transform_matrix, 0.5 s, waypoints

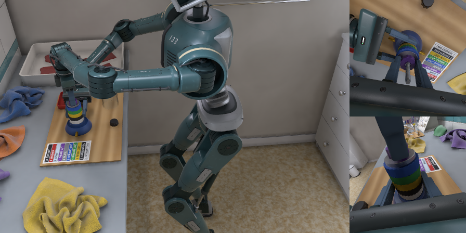R 521 25 78, 0 97 -25, 100 0 0, 55. L 520 28 151, 0 0 -100, -22 98 0, 31. Base. Camera 212 1245 1003, -6 -78 -62, -100 9 -2
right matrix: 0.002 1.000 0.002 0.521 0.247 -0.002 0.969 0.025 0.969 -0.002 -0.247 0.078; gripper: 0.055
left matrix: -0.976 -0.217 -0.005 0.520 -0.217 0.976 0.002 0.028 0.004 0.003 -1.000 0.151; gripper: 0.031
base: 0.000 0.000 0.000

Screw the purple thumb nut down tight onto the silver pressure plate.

right matrix: 0.000 1.000 -0.004 0.521 0.248 0.003 0.969 0.025 0.969 -0.001 -0.248 0.079; gripper: 0.078
left matrix: -0.983 -0.184 -0.008 0.520 -0.184 0.983 0.003 0.028 0.008 0.004 -1.000 0.151; gripper: 0.054
